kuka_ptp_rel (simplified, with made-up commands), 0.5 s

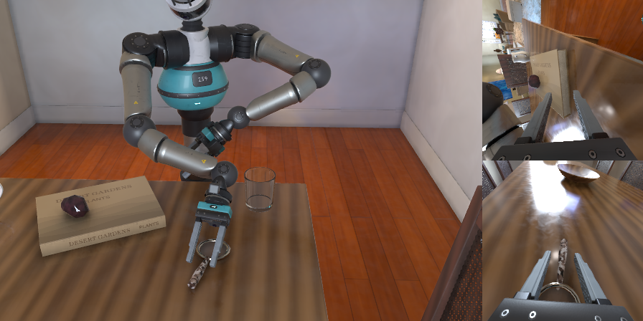R joints 57 20 -77 65 4 -79 -84, 609 -211 890, 63 -54 -56, -64 -77 2, 47. L joints 82 27 -116 122 -142 17 -57, 262 -144 947, -1 -82 -58, 1 58 -82, 43. Torso joints 295. Camera 1432 -488 1611, -80 37 -47, 42 91 0

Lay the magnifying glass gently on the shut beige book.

R: PTP_REL {A1 -0.56, A2 -1.07, A3 -0.28, A4 -2.40, A5 -0.61, A6 1.54, A7 0.68}
